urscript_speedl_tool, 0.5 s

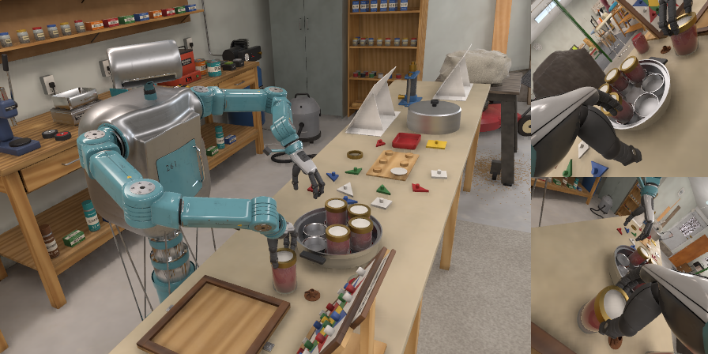R -10 708 952, 0 100 0, 49 0 87, 65, tips 16 6 124, 24 86 125, 6 87 126. L 84 686 1279, -1 100 0, -72 0 70, 77, tips 15 -1 124, 24 -92 126, 7 -93 125. Base. Camera 818, -4 44 90, 100 8 0

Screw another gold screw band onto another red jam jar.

speedl(in_tool([-0.001, -0.001, 0.007, 0.01, 0.00, 0.78]), a=5) # right
rq_move(122) # right
set_thumb([0.000, 0.000, 0.000]) # right
set_index([0.000, 0.000, 0.000]) # right
set_middle([0.000, 0.000, 0.000]) # right
speedl(in_tool([0.000, 0.000, 0.000, 0.00, 0.00, 0.00]), a=5) # left
rq_move(52) # left
set_thumb([0.000, 0.000, 0.000]) # left
set_index([0.000, 0.000, 0.000]) # left
set_middle([0.000, 0.000, 0.000]) # left
set_base([0.000, 0.000, 0.000])
